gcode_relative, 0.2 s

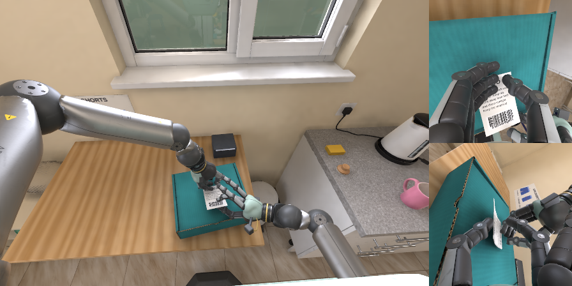R 392 -46 142, 34 92 -20, 38 7 92, 19, tips 0 -20 145, 23 102 130, 0 16 146, -23 102 129. L 489 -22 125, 8 -32 -95, -4 -95 32, 5, tips 0 12 145, 23 -11 147, 0 -10 146, -23 -10 146. Base. Camera 133 -6 769, 66 -4 -75, -6 -100 0

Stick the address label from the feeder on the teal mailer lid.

T1 G91 G1 X0.0 Y0.0 Z0.0 A0.0 B0.0 C0.0 S18.8
T2 G91 G1 X-0.8 Y-0.4 Z-4.5 A0.0 B0.0 C0.0 S4.4
